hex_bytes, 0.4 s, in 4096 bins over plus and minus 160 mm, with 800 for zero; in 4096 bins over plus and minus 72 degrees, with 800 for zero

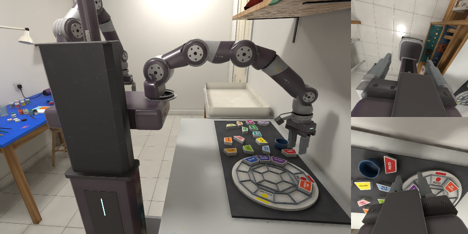R 476 439 694, 7 100 -1, 25 -3 -97, 43. L -297 319 1100, 0 100 0, 99 0 -11, 94. Base. Camera 1342, -1 38 92, 100 4 0

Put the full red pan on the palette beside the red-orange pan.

9755808A17F88309728BA8067FF802800800800000800800800
